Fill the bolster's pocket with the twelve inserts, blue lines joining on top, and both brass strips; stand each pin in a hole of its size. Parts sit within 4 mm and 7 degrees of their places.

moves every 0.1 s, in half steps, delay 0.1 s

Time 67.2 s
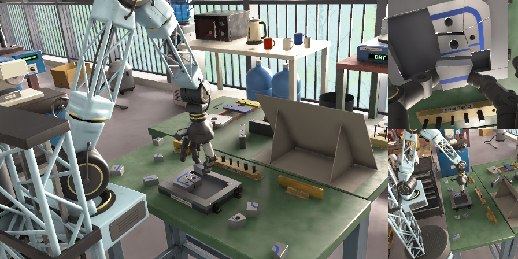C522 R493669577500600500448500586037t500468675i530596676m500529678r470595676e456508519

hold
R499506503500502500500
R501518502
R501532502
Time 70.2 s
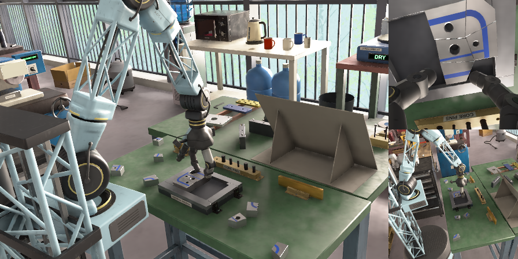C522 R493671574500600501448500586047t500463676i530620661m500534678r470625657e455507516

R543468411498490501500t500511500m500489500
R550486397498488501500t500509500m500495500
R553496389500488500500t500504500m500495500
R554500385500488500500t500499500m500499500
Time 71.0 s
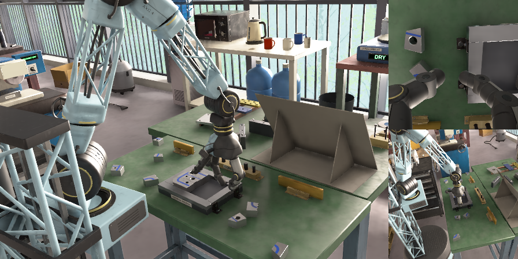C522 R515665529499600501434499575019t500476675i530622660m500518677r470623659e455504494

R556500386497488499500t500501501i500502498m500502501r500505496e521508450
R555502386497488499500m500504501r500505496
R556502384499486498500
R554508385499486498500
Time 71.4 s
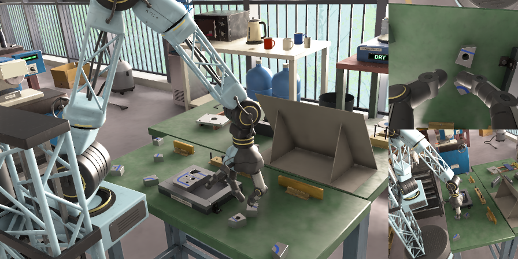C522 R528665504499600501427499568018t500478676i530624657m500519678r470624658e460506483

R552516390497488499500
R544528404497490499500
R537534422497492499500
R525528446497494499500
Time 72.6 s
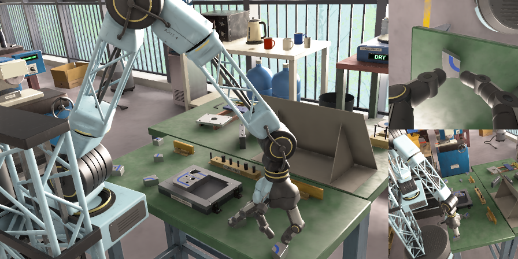C522 R542674476500600500419500558020t500477676i530625657m500521678r470625657e473514470

R501530502t500503500m500499500
R500524500t500506500m500495500
R500512500
R498504501t500506500m500495500
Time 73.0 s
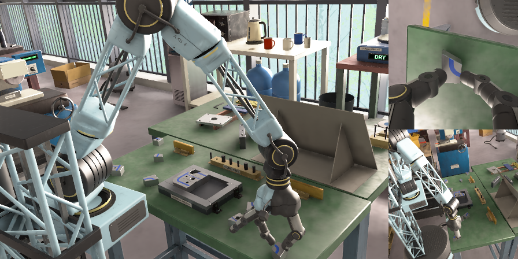C522 R543680476500600499419500558015t500480676i530625657m500519678r470625657e477516470

Rt500506500m500495500
Rt500506500m500495500
R500504500t500503500m500499500
Rt500509496i500497503m500487494r500497502
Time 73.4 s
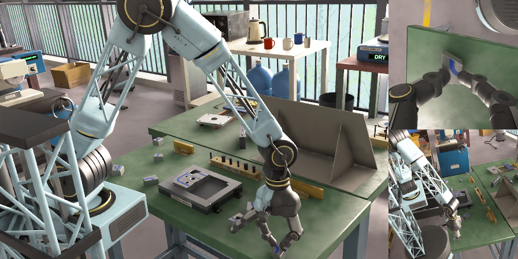C522 R543680476500600499419500558009t500484677i530625657m500517679r470625657e477516470

Rt500517491i500493506m500474487r500494505
Rt500524487m500463480r500493506
Ri500492506r500492506
R498502501i500492506m500464480r500492506
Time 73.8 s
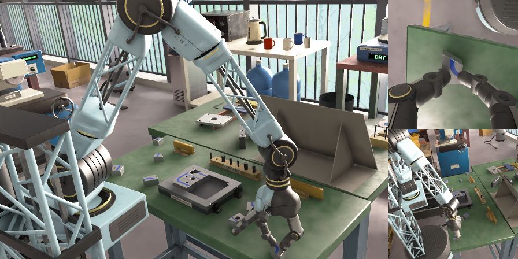C522 R543680476500600499419500558009t500484676i530618663m500517678r470618662e477516470

R499492503i500492506r500492506
R496478506501498502500i500492505r500492505
R489452520500492500500i500492505r500492505
R481434538502486499500i500492505r500492505
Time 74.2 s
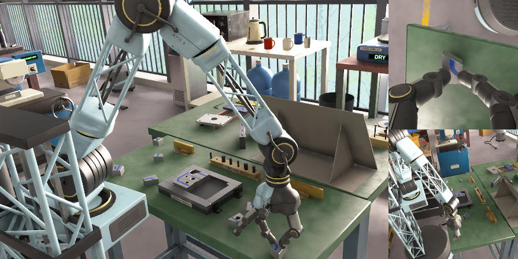C522 R542675478500600500417500556009t500484676i530608670m500517678r470608669e472514471

R469428565500478500500i500492505r500492505
R459438584500470500500i500492504r500492505
R451458601500464500500
R446478609501460502500
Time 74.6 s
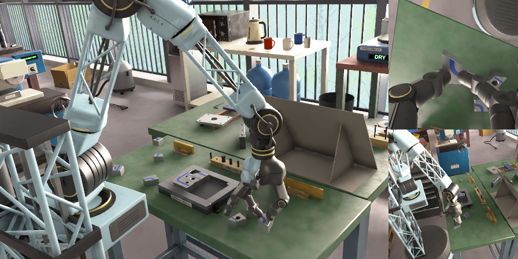C522 R533662495500600500407500537009t500484676i530599675m500517678r470600675e459506478

R445492612503460501500i500496502r500498501
R445498614503460501500
R444498614503460501500
R444498614503460501500
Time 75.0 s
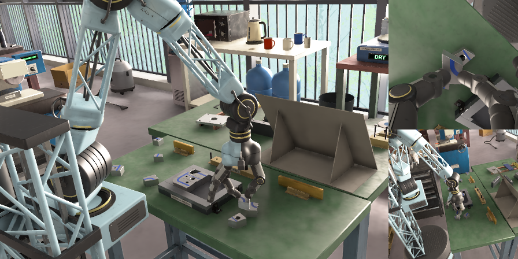C522 R520662519500600500400500507009t500484676i530595676m500517678r470598675e454504486

R445498612503458501500
R445500612500458500500
R445500614500460500500
R444498616503460501500
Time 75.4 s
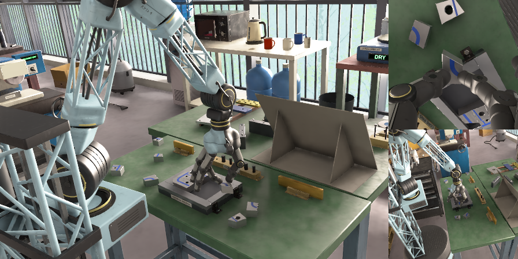C522 R507662544500600499403500476009t500484676i530595677m500517678r470598675e454503494

R444498614503460501500
R445498614503460501500
R445502614503460501500
R445506607503462501500
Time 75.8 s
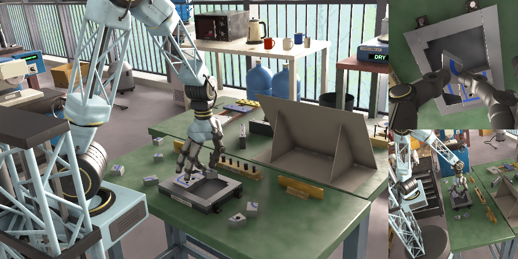C522 R494662568500600500415500448009t500484676i530595677m500517678r470598675e458506502

R454510593503466501500
R462512576501472502500
R475510554501482502500
R485504532503490501500
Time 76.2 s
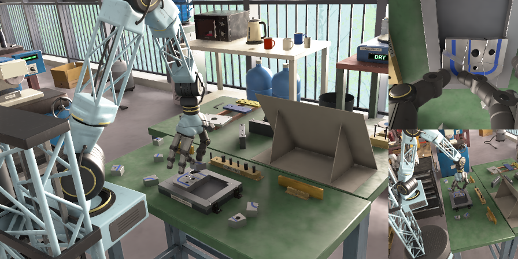C522 R486665585499600500428499431009t500484676i530595677m500517678r470598675e465510511

R492500512
R499498503502498499500
hold
hold
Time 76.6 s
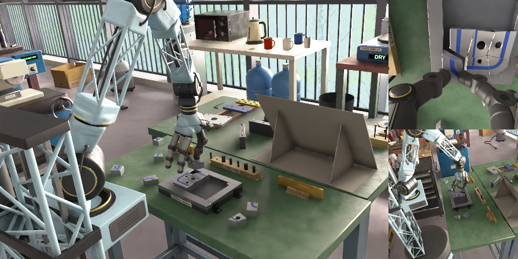C522 R485665587499600501429500429009t500484676i530595677m500517678r470598675e466510512

R499508498
R499522498
R497534499
R495538498
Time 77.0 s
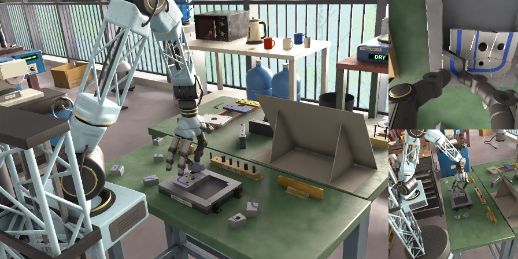C522 R484670587499600501429500429009t500484676i530595677m500517678r470598675e469512514

R491526495
R489512494
R489502494
R491498495
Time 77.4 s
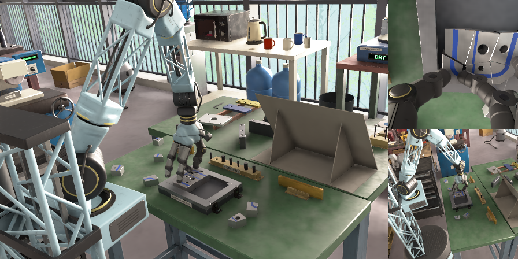C522 R483674586499600501429500429009t500484676i530595677m500517678r470598675e470513516

hold
hold
hold
R498500501t500521489i500503498m500467482r500502499
Rt500512494i500514492m500479491r500512493
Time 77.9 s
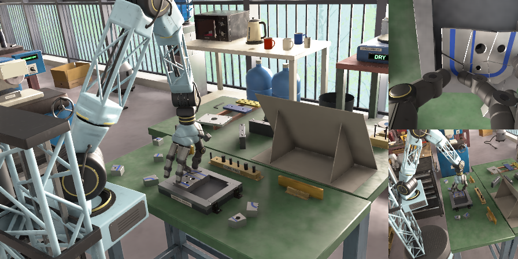C522 R482674585499600501429500429009t500484676i530595677m500517678r470598675e469513516

Rt500501499i500517491m500494498r500516490
Rt500497500i500522487m500500499r500522484
R500498500t500497500i500518487r500518486
Rt500497500m500502500
